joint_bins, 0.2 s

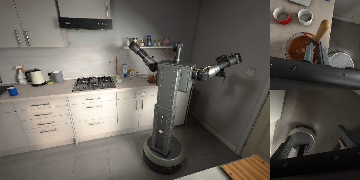R joints 120 40 -126 88 -75 23 134, 562 -387 1079, 0 0 -100, 0 -100 0, 110. L joints 6 126 -25 124 -11 20 -82, 444 446 1156, 53 -42 -74, -62 -79 0, 11. Torso joints 776. Base. Camera -1307 -431 1618, 75 53 -40, 58 -81 1

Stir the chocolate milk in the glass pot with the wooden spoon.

129 129 129 131 127 127 130 255 92 129 163 113 131 124 139 0 128 128 128 128
